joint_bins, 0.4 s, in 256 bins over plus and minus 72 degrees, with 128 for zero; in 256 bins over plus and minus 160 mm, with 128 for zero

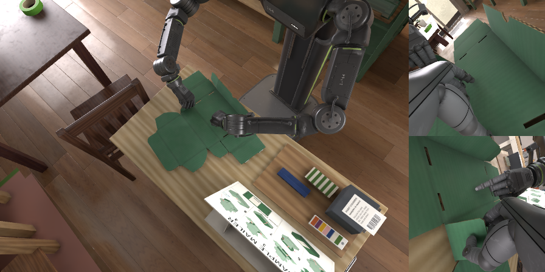R joints 55 36 -67 79 97 -57 -91, 554 -98 38, 35 13 -93, -34 94 0, 0, tips 18 28 91, 16 41 92, 5 38 53, -9 36 47, -18 35 43. L joints 48 33 -65 86 86 -60 -53, 488 55 14, 0 -4 -100, 1 100 -4, 61, tips 8 10 102, 13 -89 104, 5 -37 62, -8 -33 56, -18 -33 50. Torso joints 731. Base. Camera 779 454 1071, -17 -36 -92, -75 65 -11

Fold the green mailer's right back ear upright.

128 128 128 129 128 128 128 9 129 119 131 127 136 133 128 128 128 128 128 128 128 128 128 123 131 124 152 79 141 188 183 135 131 129 128 128 128 128 128 128 128 128 128 128 128 128 128 128 128 128
